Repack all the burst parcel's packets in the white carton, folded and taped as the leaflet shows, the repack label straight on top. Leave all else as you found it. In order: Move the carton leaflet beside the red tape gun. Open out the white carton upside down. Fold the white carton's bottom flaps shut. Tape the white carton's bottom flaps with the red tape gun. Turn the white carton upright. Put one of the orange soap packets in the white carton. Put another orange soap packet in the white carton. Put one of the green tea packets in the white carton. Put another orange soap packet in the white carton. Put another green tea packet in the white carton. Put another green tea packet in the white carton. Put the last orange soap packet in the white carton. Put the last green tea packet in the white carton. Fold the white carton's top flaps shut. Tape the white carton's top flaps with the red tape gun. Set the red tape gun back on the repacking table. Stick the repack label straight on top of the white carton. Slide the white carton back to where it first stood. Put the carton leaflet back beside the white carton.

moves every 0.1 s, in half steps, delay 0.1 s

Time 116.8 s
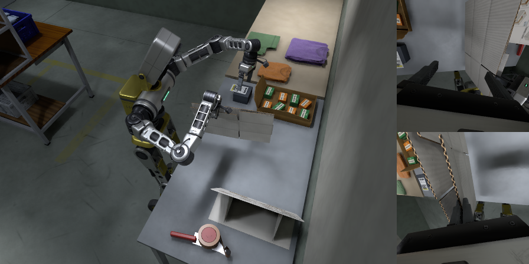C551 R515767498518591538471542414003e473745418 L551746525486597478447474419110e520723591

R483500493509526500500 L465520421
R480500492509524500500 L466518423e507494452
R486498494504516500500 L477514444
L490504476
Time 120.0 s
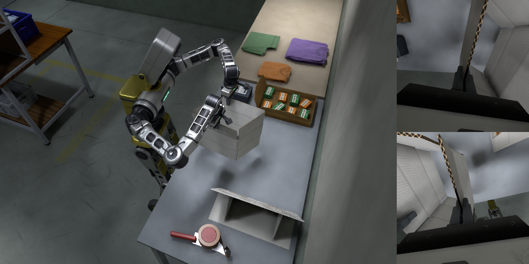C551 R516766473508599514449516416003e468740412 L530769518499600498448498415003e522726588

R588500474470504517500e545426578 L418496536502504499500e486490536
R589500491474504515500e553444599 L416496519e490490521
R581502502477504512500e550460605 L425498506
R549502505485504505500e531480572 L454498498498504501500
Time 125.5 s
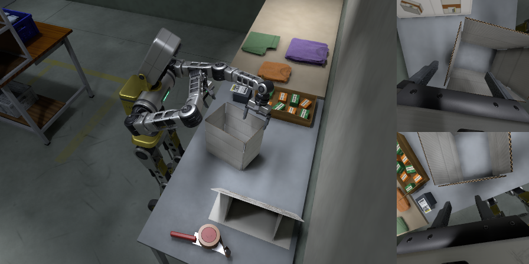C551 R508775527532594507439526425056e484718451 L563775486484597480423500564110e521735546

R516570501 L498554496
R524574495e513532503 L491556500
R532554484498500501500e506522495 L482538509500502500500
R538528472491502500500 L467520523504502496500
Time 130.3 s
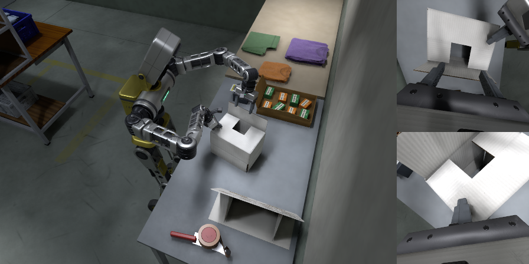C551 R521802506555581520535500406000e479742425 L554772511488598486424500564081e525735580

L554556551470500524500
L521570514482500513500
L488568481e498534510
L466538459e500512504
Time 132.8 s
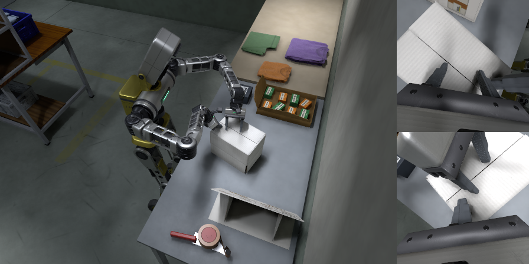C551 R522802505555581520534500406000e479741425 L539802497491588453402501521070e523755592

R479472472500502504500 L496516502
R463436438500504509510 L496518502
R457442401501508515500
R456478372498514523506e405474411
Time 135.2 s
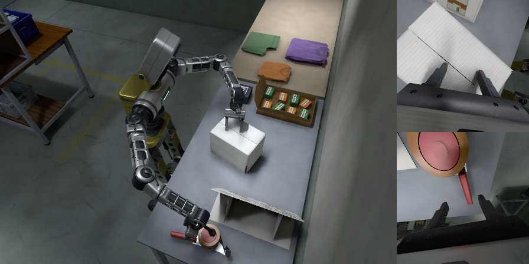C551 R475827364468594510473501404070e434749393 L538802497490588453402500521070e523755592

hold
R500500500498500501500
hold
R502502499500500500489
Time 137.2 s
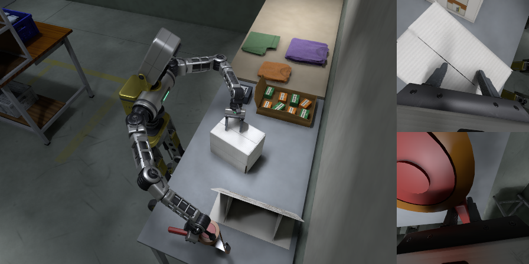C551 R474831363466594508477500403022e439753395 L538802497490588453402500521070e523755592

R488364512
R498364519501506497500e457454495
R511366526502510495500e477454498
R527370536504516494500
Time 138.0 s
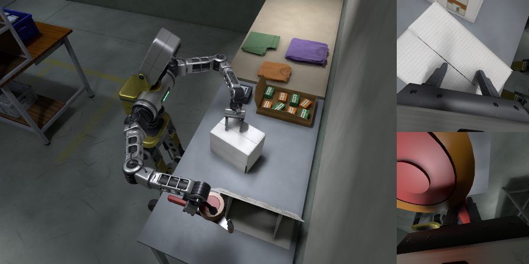C551 R482772377476595518458506410022e429731394 L538802497490588453402500521070e523755592

R558384554506526490500e535422530
R569396562505532488500e536436531
R583416573505538484500e536458527
R597446583508544480500e530474521
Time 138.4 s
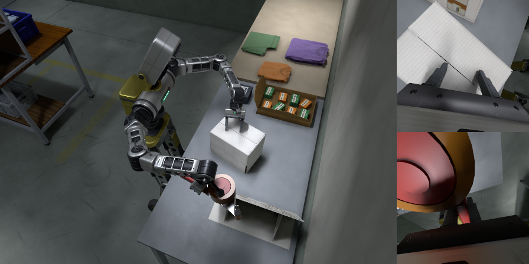C551 R494752388487596525441513420022e436719399 L538802497490588453402500521070e523755592

R605470591513548480500e530484516
R611482597521548483500e532496515
R610490600529548486500e536504514
R604494598547542490500e539518512
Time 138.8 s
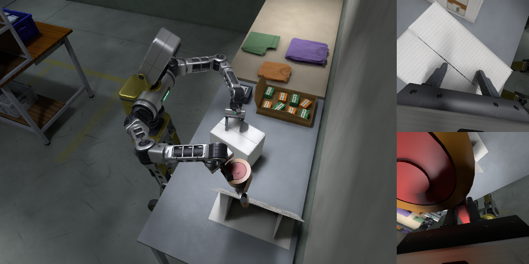C551 R516746408508592538420529448022e443715403 L538802497490588453402500521070e523755592

R598494594561536492500
R591496584567532496500e543558501
R584494579570528497500e538578497
R579494574572526497500e534592497
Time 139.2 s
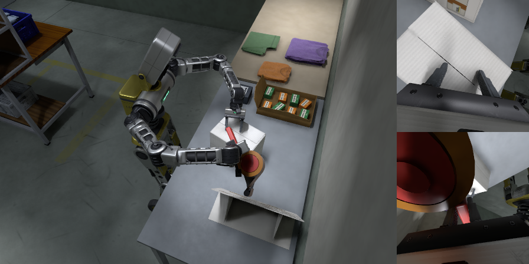C551 R536745428524567570412545487022e453722405 L538802497490587453402500520070e523755592

R578490571572526497500e529598499
R579488568572526496500e527606505
R579486568570524497500e525608519
R577486565571524498500e529608530
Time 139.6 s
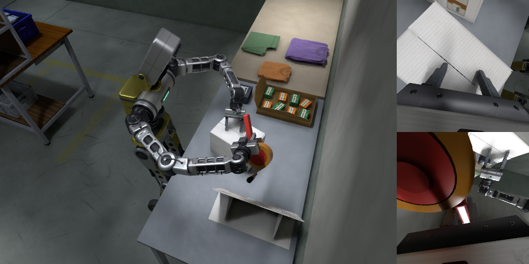C551 R553742444540523589413542528022e461743406 L538802497490588453402500521070e523755592

R578486562572526497500e530618547
R579486559572526497500e532618569
R572488551566524498500e534606586
R546492529542516499500
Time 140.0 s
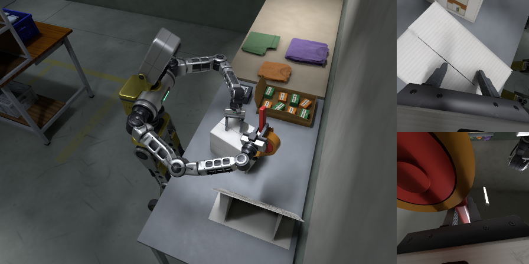C551 R571739459556471578422514561022e470772422 L538802497490588453402500521070e523755592

R517498507515508499500
hold
hold
R502506504
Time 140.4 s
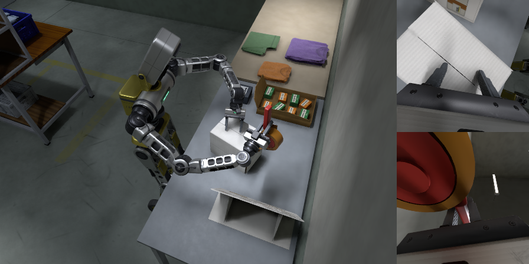C551 R573738460558466574424510565022e471775424 L538802497490588453402500521070e523755592

R509534522498500496500e507524528
R518566540497500495500
R522582549496500496500
R519580547495500494500
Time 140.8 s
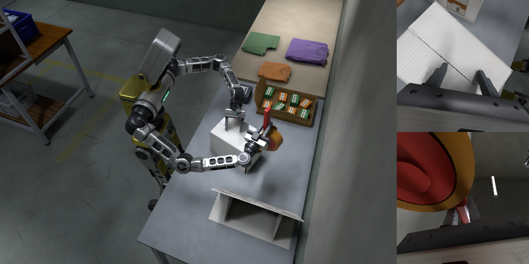C551 R575748465558466574425513564022e472779430 L538802497490587453402500521070e523755592

R508578538
R498572532496500497500
R485550528500500500500
R476524528501500502500
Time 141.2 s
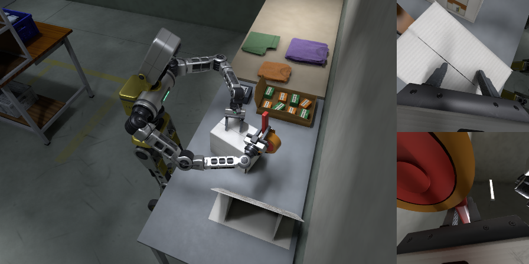C551 R575765474557466575425516564022e472787438 L538802497490588453402500521070e523755592

R478490520
R486464516504498504500
R489450514504498503500 L500522504
R491450513
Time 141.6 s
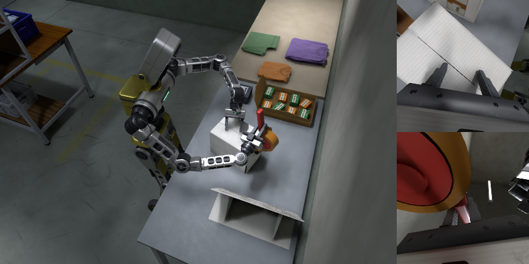C551 R572761477556466575426519564023e470789437 L538803497490588453402500521070e523755592

R492456511501498502500
R492462511500498500500
R487474513499500498500e493496486
R479484521498500496500
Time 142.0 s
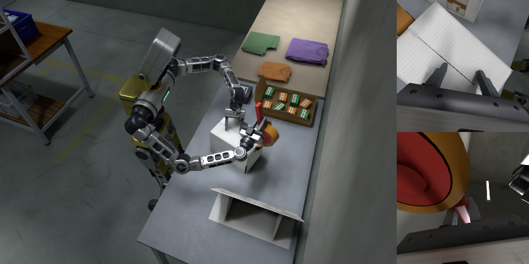C551 R570753478555467576426523563023e470787434 L538803497490588453402500521070e523755592

R471496528496500497500
R463500534499498498500
R459506538501498502500
R461510537501500502500
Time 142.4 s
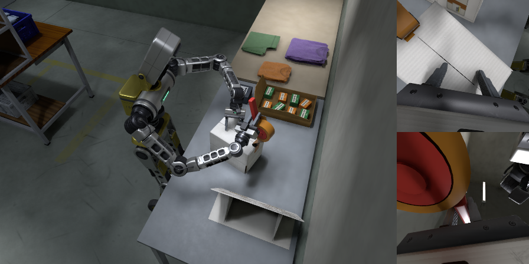C551 R563750484553466578428529563022e466789432 L538803497490588453402500521070e523755592

R463512534498500501500
R465512533497498499500
R479512521
hold
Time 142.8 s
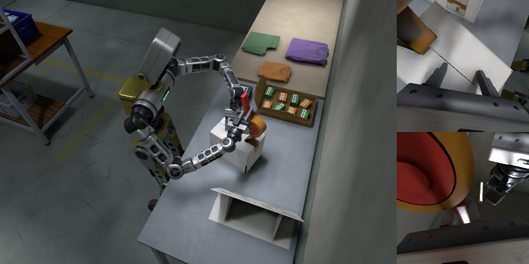C551 R555751492552467578428532562022e461794431 L538803497490588453402500521070e523755592

hold
hold
L504502507504504500500
L510486511503510501506
L537482520496530502500
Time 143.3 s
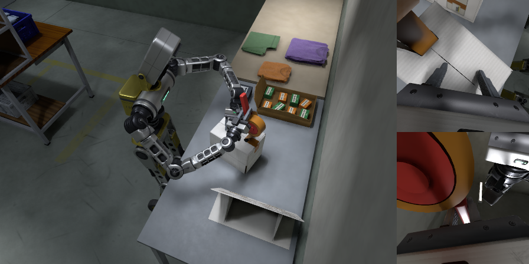C551 R555751492552467578428532562022e461794431 L538802497489588454402500522070e523755592

L561488532492552502504
L571500539491562504500
L565506537491558504500
L540522522495536503500e508504458
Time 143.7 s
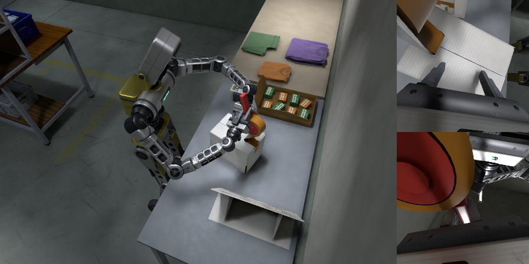C551 R555751492552467578428532562022e461794431 L551800505470585457417499556080e525756584

R496512502 L515536508497514499500e503508483
R479516517497500499500 L503528501
R463518534494500496500 L501526502
R456522542493500495500
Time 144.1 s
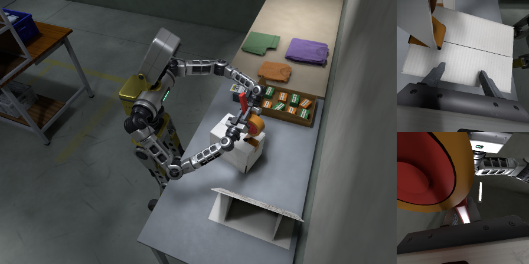C551 R551751494552467579429535561022e458796430 L554802506464583458424500565080e525757582

R453522546493500495500
R455524545493500495500e474512488
R454524543494500496500e474510488
R454526543495498498500e476510492
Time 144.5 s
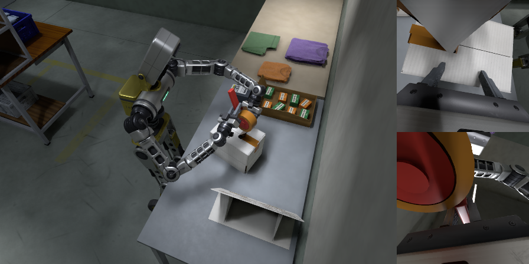C551 R540752504550468581433546559022e454798428 L554802506464583458424500565080e525757582

R454526543495498498500
R455526545495498498500
R455526545496500500500
R454524543496500500500
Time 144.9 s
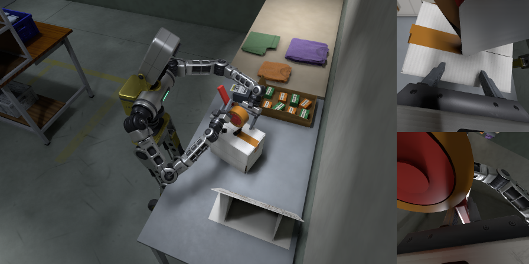C551 R531754512547470583437554555022e452798427 L554802506464583458424500565080e525757582

R452524544497498499500
R454522543497498499500
R453522546496498500500
R453520546496498500500
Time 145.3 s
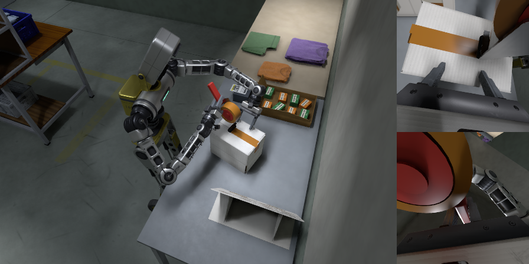C551 R520757522545472585441562552022e451797424 L554802506464583458424500565080e525757582

R452518544496498497500e542424463
R453518541496500497500e546428480
R454518543495500498500
R454518543494500496500
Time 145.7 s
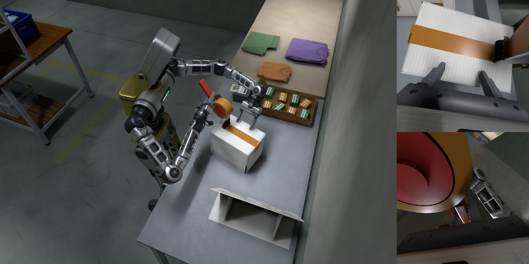C551 R508759532543474586446569548022e462778417 L554802506464583458424500565080e525757582

R452520544493500495500
R446530549488500488500
R445542552482498482500
R454550543481498480500
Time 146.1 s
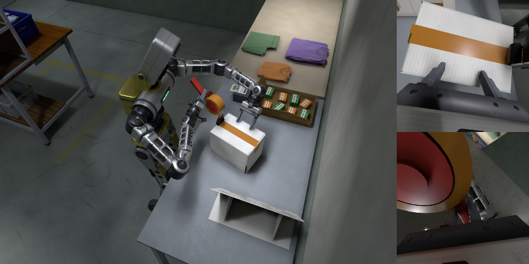C551 R496764542541478589454579541022e470773422 L554802506464583458424500565080e525757582

R470552529483500484500
R491536509488500484500
R508522494490500489500
R513520491495500494500
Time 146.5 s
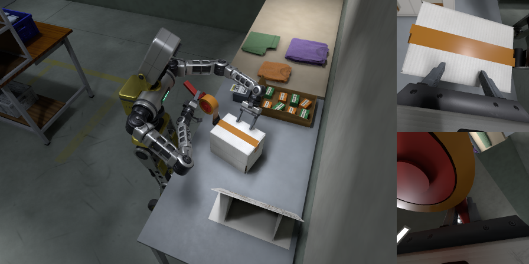C551 R490773547539483590462586533022e471776425 L554802506464583458424500565080e525757582

R517524489
R517528489e490508494
R515528490
R516528492
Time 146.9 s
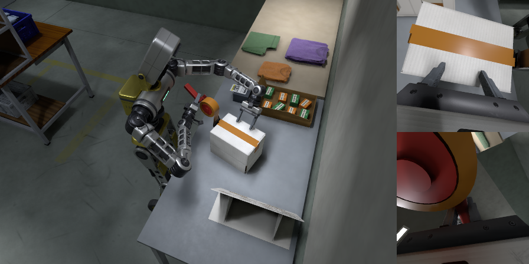C551 R491778546538483591461586532022e469779424 L554802506464583458424500565080e525757582

R515526490
R513518491
hold
hold
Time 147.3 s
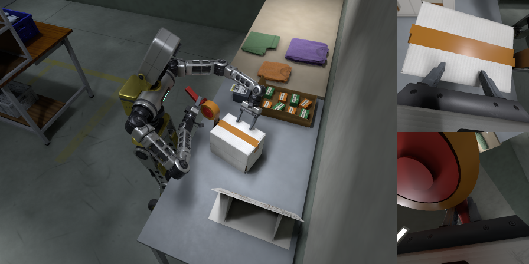C551 R491783546538483591461586532023e466783424 L554802506464583458424500565080e525757582

hold
R525468483513502513500
R538436472531502536500
R537420471538500546500
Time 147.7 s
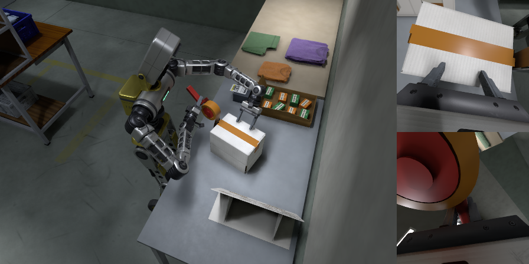C551 R494779544540479589454580539023e465783424 L554802506464583458424500565080e525757582

R537416471541500547500
R545410464536502540500e504478485
R549404455527502531500e511454477
R546404444514498524500e507420456
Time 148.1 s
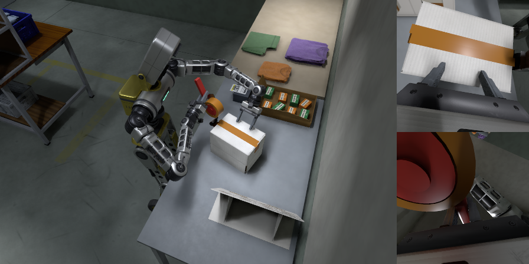C551 R504757535550470581432544558022e465778419 L554802506464583458424500565080e525757582

R538416432499496521500
R515440423478494513500
R492464417458490505500
R483476412449486501500 L504520503
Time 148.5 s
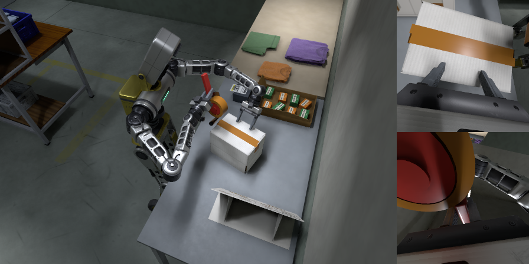C551 R507744519548488587424543548022e457750403 L554802506464583458424500565080e525757582

R483478412448484499500 L505502506
R483482412448486499500e399406472 L510484511
R480486405444486499500 L515462517
R474492385433484500500 L529444535
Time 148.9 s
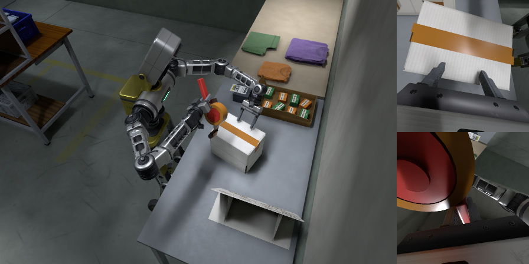C551 R502740500538523589419556520022e434729395 L556799509464584459424500565080e525755583

R472498367425480502500 L534448541
R473504360420480502500e454468503 L523472524
R474506357422480501500e472468507 L505494506
R472506353423478502500e484472508
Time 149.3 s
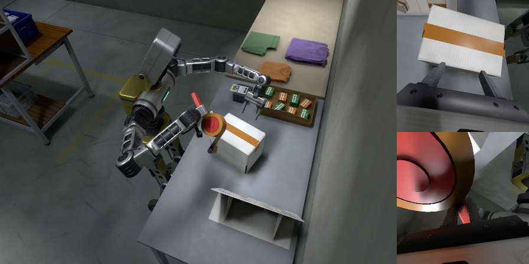C551 R495740471526568569419554478022e423723395 L561792514465584459424500565080e525751584

R471508351428476504500e492480506 L500500500
R471508351440472505500e492492502
R471508351454468507500e488498499
R467508353470464511500e490502498
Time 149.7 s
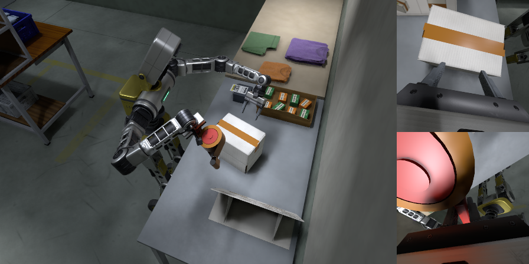C551 R489741444515590541424537446022e421721396 L561791514465584459424500565080e525751584

R468510364480464514500e496508497
R473512388487470513500e504506498
R479514408487476511500e504502500
R482516415489478510500e500488504
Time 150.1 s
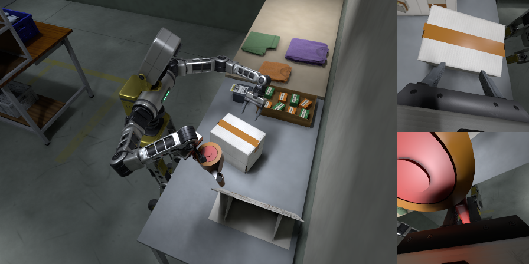C551 R483743418497595532437523426022e419722395 L561792514465584459424500565080e525751584

R479538403489474510500e494482505
R477564391487472511500e493490504
R477592395489474510500
R480610410489476510500
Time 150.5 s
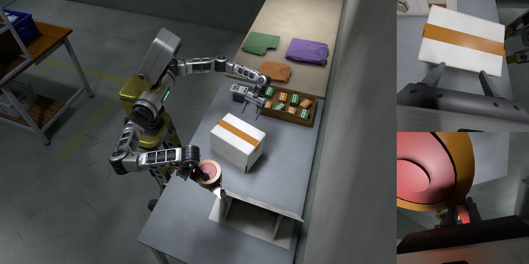C551 R477756395483596524452513413022e418722395 L561792514465584459424500565080e525751584

R481618418491478509500
R482618419491480509500
R481618420491480509500
R483618421490480507500
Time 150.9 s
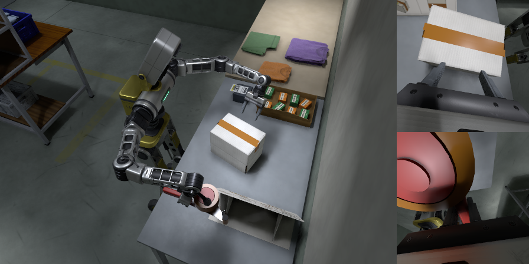C551 R473778380473595517464506407022e419728394 L561792514465584459424500565080e525751584

R487620428492480506500
R491620437494484505500
R502622454495490503500e537554497
R513624473
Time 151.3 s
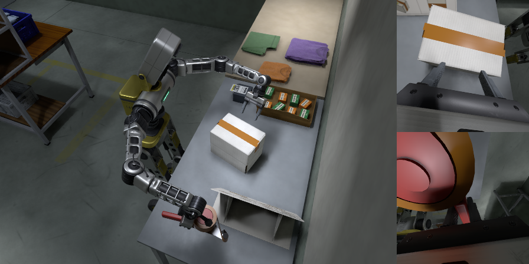C551 R471807365466594509476501403022e428738393 L561792514465584459424500565080e525751584

R518626482
R520624486498498496500
R515618490
R510610493
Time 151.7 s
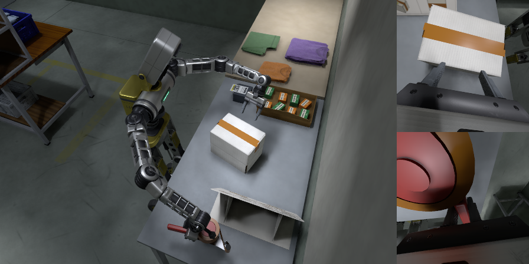C551 R475833362466594509476501403022e440752395 L561792514465584459424500565080e525751584

R504594496
R501574497
R502544499
R500522500499500498528
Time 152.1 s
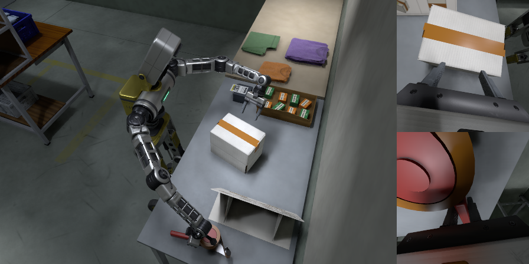C551 R475848362466594509476500403022e446762399 L561792514465584459424500565080e525751584

hold
hold
R500502500
hold
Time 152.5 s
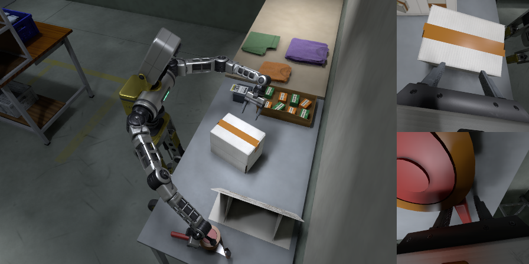C551 R475850362467594508476500403050e447764400 L561792514465584459424500565080e525751584

hold
hold
hold
R498500501
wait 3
